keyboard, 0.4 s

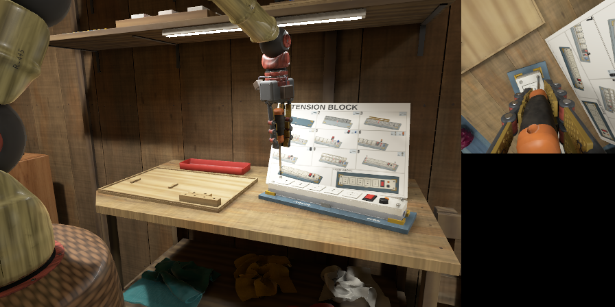R 141 164 907, 7 100 7, 79 -9 60, 27. Base. Camera 1130, 0 21 98, 100 2 0

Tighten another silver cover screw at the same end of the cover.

> d1 w2 k3 q49 l3 x27
